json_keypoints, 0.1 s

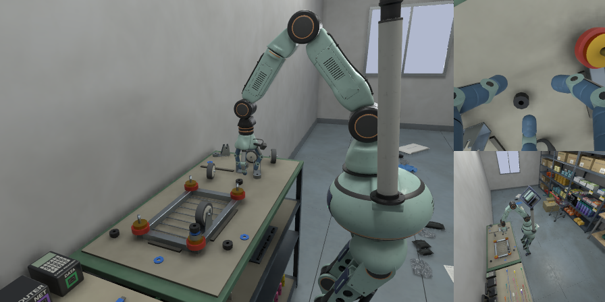R 413 11 109, -1 1 -100, 81 58 0, 56, tips 0 -36 147, 31 18 147, -31 18 147. Base. Camera 15 1097 607, 38 -86 -34, -92 -39 -4
{"arm": {"points": [413.6, 9.8, 228.9, 382.1, -11.4, 108.9, 443.7, 33.0, 108.9], "thumb": [0.0, -36.0, 146.8], "index": [31.1, 18.1, 146.9], "middle": [-31.1, 17.9, 147.0]}, "base": [0.0, 0.0, 0.000]}

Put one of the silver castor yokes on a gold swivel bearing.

{"arm": {"points": [414.6, -37.3, 215.9, 384.4, -61.6, 96.2, 442.6, -13.1, 95.6], "thumb": [0.0, -36.4, 146.7], "index": [30.9, 17.9, 146.9], "middle": [-31.3, 17.9, 146.9]}, "base": [0.1, 0.0, 0.000]}
